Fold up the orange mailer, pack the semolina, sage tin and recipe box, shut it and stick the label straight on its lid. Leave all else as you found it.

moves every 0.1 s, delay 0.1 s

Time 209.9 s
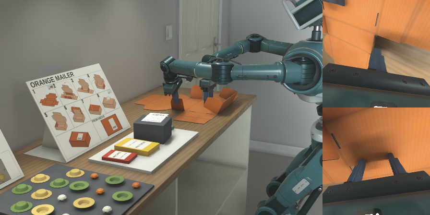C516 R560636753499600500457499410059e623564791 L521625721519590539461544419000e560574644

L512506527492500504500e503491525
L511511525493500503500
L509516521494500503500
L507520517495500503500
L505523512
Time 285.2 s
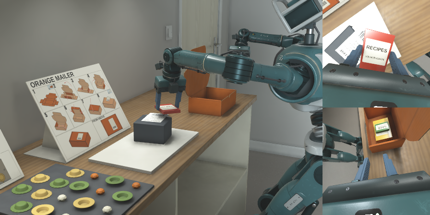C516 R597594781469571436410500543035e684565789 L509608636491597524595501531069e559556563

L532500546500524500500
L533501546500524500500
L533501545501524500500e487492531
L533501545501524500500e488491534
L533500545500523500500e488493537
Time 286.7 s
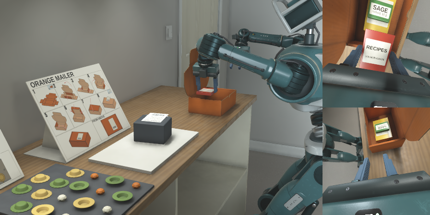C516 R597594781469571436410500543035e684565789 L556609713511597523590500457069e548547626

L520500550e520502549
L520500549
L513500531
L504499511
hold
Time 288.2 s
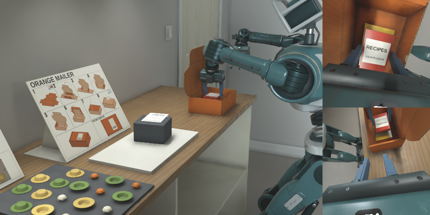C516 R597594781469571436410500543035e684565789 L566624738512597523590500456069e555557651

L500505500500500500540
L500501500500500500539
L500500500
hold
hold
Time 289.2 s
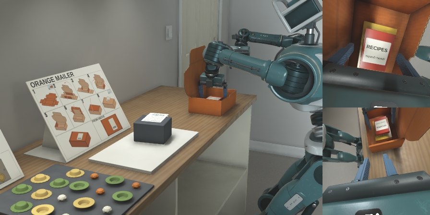C516 R596594782469571436410500544036e683565789 L565626737511597522590500456110e555558652

R454495525501512500500 L485499475484500508500
R454495524501512500500 L488502480487500506500
R454496522501511500500e459489498 L494509490493500503500
R453498519500509500500e455490495 L498516497498500501500
R451500512 L500519500
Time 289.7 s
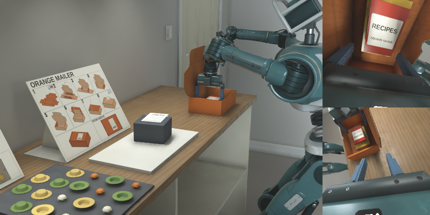C516 R570591794456571445422500562050e658558789 L559628727500600500590500456110e558556654

R460502505 L500518500
R479501501501500501500 L501515500
R495500501 L500511500
L501510500
L500509500
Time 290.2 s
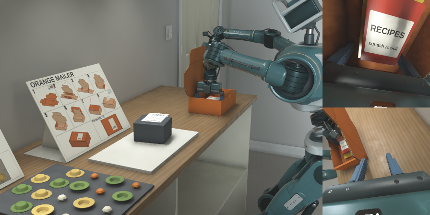C516 R557592796455571446423500564050e646558786 L559636727500600500590500456110e557559655

hold
hold
hold
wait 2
R499500502
hold
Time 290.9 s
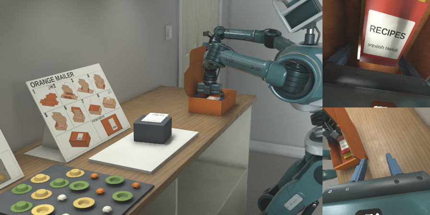C516 R557592796454571446423499564050e646558786 L559636727501600500590500456110e557560655

hold
hold
R497501496
R494501489
R488500478
R487500471500499500500
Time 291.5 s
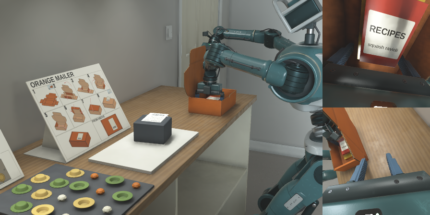C516 R555592793454571446423499564050e646557786 L559636727501600500590500456110e557560655

R499501472500494500500
R514501477500489500500
R515502478500488500500e509498502
R510502478500488500500e504497500
R506501475499490500500
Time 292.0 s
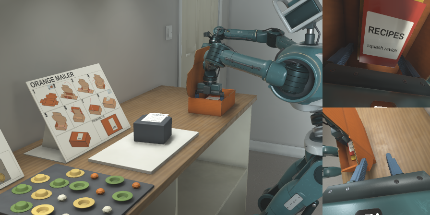C516 R559592782461571441416499554049e650557787 L559636727500600500590500456110e557560655

R503501476499493500500
R501500477499495500500
R498500476
R496499479
R494499481
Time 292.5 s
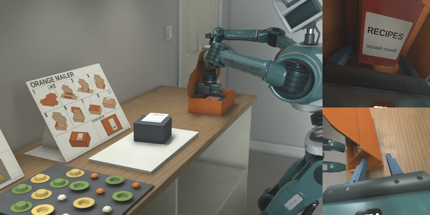C516 R561592770469571437410499543050e651556787 L559636727500600500590500456109e557560655

R490500482
R488501482
R488501489
R489500498500501500460
R493500502500501500460
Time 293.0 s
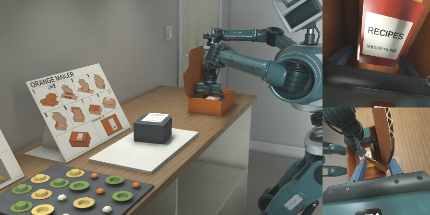C516 R556592762469571437410499543050e647555786 L559636727500600500590500456110e557560655

R497501501500500500460
R499501501500500500490
R500501501500500500490
R500501501500500500490
R500501501500501500476
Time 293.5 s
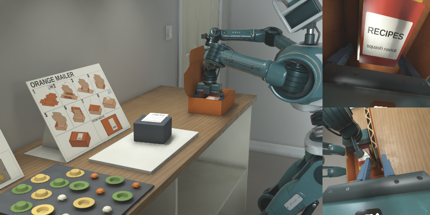C516 R555592762469571437410500543020e646555786 L559636727500600500590500456110e557560655

hold
R500501501500500500500
hold
R499501501 L501503501
L501485500e502487498
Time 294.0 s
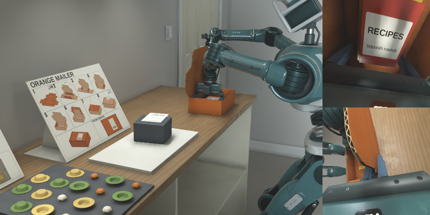C516 R555592762469571437410499543009e646555786 L559636727500600500590500456110e557560655

Re501497499 L503462500
L505448498
R500501500500501500500 L509449494
R500501500 L506454485501500499500
L501461475504500498460
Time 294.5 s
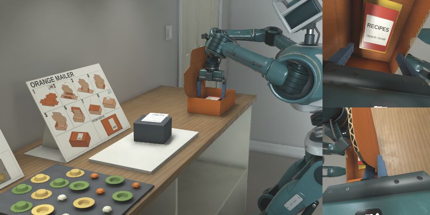C516 R555592762469571437410499543008e646555785 L562615725500600501590500456110e558546649

L491472466512500494460
L483483462519500490460
L479488460523500487460
L478489460524500487460e479523413
L477489460524500487500e490528416
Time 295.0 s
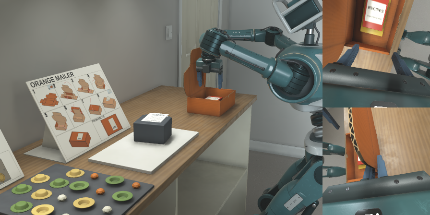C516 R555592762469571436410499543008e647555786 L556603706514594530590501456077e546548610

L476488461525500487500
L471488467525500487500
L464488476525500487500
L457489495526500486500
L453490512526500487500
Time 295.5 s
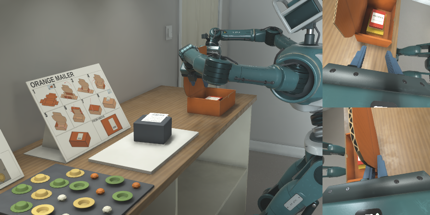C516 R555592762469571437410499543008e647555786 L540596689533564569590501457050e547568581

L453491522522500489500
L455491526517500492500
L462491533510500495500e490509546
L471491537e491497552
L484494526e496493534
